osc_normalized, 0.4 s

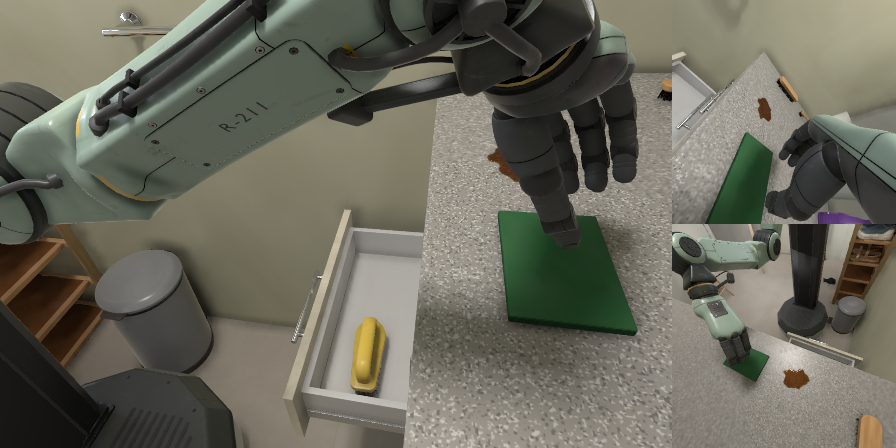R 800 101 998, 41 -6 -91, 27 96 6, 52, tips 19 20 149, 27 91 150, 5 91 150, -16 92 145. Camera 688 -217 1231, -22 73 -64, 97 22 -9

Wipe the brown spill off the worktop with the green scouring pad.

[0.007, 0.009, -0.022, -0.009, -0.008, 0.037, 0.10, 0.000, 0.000, 0.000, 0.000, 0.000, 0.000, 0.000, 0.000, 0.000, 0.000, 0.000, 0.000]
